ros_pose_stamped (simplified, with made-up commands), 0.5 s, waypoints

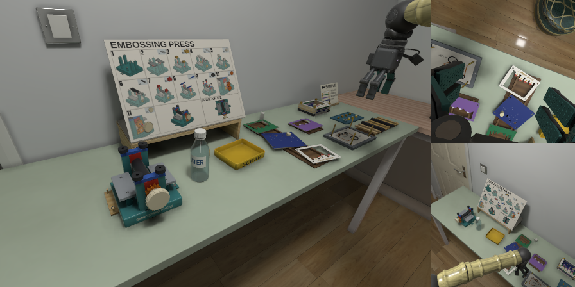R 743 -177 256, 0 0 -100, -43 90 0, 112. Base. Camera 135 505 458, 85 -20 -49, -20 -98 5
pose: {position: {x: 0.7426, y: -0.1774, z: 0.2562}, orientation: {x: -0.219, y: 0.976, z: 0.002, w: 0.001}}
gripper: {position: 0.1120}
base: {forward: 0.0000, left: 0.0000, turn_left: 0.000}

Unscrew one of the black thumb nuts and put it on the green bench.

pose: {position: {x: 0.7426, y: -0.1750, z: 0.2564}, orientation: {x: -0.219, y: 0.976, z: 0.001, w: 0.001}}
base: {forward: 0.0261, left: 0.0027, turn_left: 0.212}
